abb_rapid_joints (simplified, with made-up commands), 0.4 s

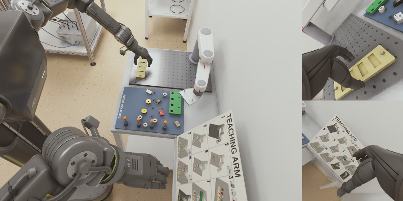R joints 146 79 -128 129 80 -73 51, 442 -297 355, 0 0 -100, 100 0 0, 81, tips 13 -10 103, 18 89 104, 3 90 105, -11 90 102, -24 88 86. L joints 47 77 -80 104 45 -30 41, 472 371 42, 0 1 -100, -99 17 0, 61, tips 12 -3 105, 20 -76 105, 5 -76 105, -8 -34 55, -18 -34 49. Torso joints 768. Base. Camera 446 -411 807, 6 57 -82, 100 -7 2
T_ROB_R: MoveAbsJ [145.7,78.9,-127.7,129.4,80.2,-72.9,50.9], v10, fine, tool0;
T_ROB_R: g_MoveTo 80.6;
T_ROB_R: Set_thumb [12.6,-10.4,103.3];
T_ROB_R: Set_index [17.7,89.0,104.3];
T_ROB_R: Set_middle [3.3,89.6,105.3];
T_ROB_R: Set_ring [-10.5,89.9,102.2];
T_ROB_R: Set_little [-23.7,87.8,85.8];
T_ROB_L: MoveAbsJ [47.2,76.7,-80.1,103.7,44.5,-29.7,41.0], v10, fine, tool0;
T_ROB_L: g_MoveTo 60.6;
T_ROB_L: Set_thumb [12.4,-2.6,104.6];
T_ROB_L: Set_index [19.7,-75.7,105.2];
T_ROB_L: Set_middle [5.2,-75.9,105.2];
T_ROB_L: Set_ring [-8.5,-33.8,55.2];
T_ROB_L: Set_little [-18.5,-33.5,49.1];
Set_torso [768.4];
Set_base [0.0,0.0,0.0];

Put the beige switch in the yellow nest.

T_ROB_R: MoveAbsJ [145.6,78.9,-127.7,129.4,80.2,-72.8,50.9], v10, fine, tool0;
T_ROB_R: Set_thumb [12.5,-10.3,103.3];
T_ROB_L: MoveAbsJ [47.7,65.1,-75.5,107.5,33.0,-48.5,58.3], v200, fine, tool0;
T_ROB_L: g_MoveTo 33.7;
T_ROB_L: Set_thumb [12.5,-16.7,104.6];
T_ROB_L: Set_index [19.7,-61.8,105.2];
T_ROB_L: Set_middle [5.2,-62.7,105.2];
T_ROB_L: Set_little [-17.5,-32.5,50.0];
Set_base [0.0,0.1,0.0];
